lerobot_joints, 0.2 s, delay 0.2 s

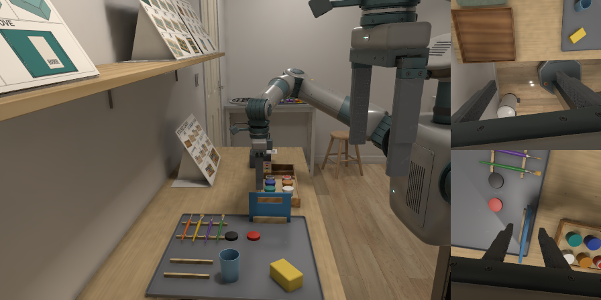R joints 120 48 -113 120 -73 81 70, 510 -246 160, 0 -1 -100, -6 -100 1, 54. L joints 164 55 -122 100 134 -115 42, 395 396 476, 0 0 -100, 0 -100 0, 128. Torso joints 606. Base. Camera 594 861 627, 3 -95 -30, -100 -2 -4
{"right_j1.pos": 120.4, "right_j2.pos": 47.8, "right_j3.pos": -113.4, "right_j4.pos": 119.6, "right_j5.pos": -72.7, "right_j6.pos": 80.9, "right_j7.pos": 69.7, "right_grip.pos": 42, "left_j1.pos": 164.5, "left_j2.pos": 55.5, "left_j3.pos": -122.4, "left_j4.pos": 99.7, "left_j5.pos": 133.8, "left_j6.pos": -115.3, "left_j7.pos": 42.4, "left_grip.pos": 100, "t1.pos": 605.5, "forward.pos": 0.0, "left.pos": 0.0, "turn_left.pos": 0.0}

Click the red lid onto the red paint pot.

{"right_j1.pos": 114.4, "right_j2.pos": 33.7, "right_j3.pos": -112.9, "right_j4.pos": 114.1, "right_j5.pos": -74.8, "right_j6.pos": 74.4, "right_j7.pos": 76.8, "right_grip.pos": 44, "left_j1.pos": 164.5, "left_j2.pos": 55.4, "left_j3.pos": -122.4, "left_j4.pos": 99.6, "left_j5.pos": 134.0, "left_j6.pos": -115.3, "left_j7.pos": 42.5, "left_grip.pos": 100, "t1.pos": 605.1, "forward.pos": 0.0, "left.pos": 0.0, "turn_left.pos": 0.0}
